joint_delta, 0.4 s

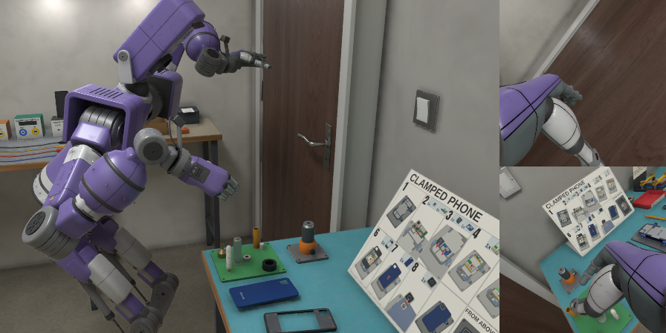R joints 18 55 40 137 80 -78 77, 416 -274 233, 24 77 -60, 88 -43 -21, 14, tips 15 26 124, 15 67 125, 6 43 74, -10 40 66. L joints 18 141 38 143 -114 110 22, 443 297 447, 94 27 -22, 25 -96 -10, 96, tips 15 12 123, 21 -106 124, 4 -106 125, -13 -107 122. Torso joints 379. Base. Camera 612 -1295 664, -13 93 -35, 99 14 0

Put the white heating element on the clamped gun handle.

R424478501535323494445490t499502500i499499500m500500500r500500500
